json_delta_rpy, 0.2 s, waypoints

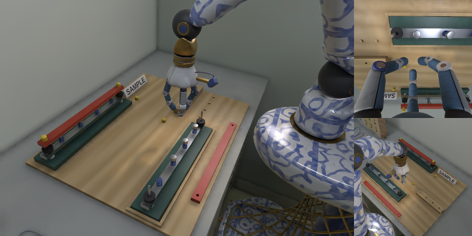R 457 157 116, 0 1 -100, 50 87 1, 25, tips 0 -21 146, 18 10 146, -18 10 146. Base. Camera 217 748 564, 31 -73 -61, -90 -43 6

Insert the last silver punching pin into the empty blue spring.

{"arm": {"position": {"x": 18.5, "y": -52.0, "z": -5.9}, "rotation": {"roll": -0.3, "pitch": -0.1, "yaw": -0.1}, "thumb": {"thumb_x": 0.0, "thumb_y": -0.1, "thumb_z": 0.0}, "index": {"index_x": -0.6, "index_y": -0.3, "index_z": -0.3}, "middle": {"middle_x": 0.8, "middle_y": -0.7, "middle_z": 0.2}}, "base": {"forward": 0.0, "left": 0.1, "turn_left": 0.0}}
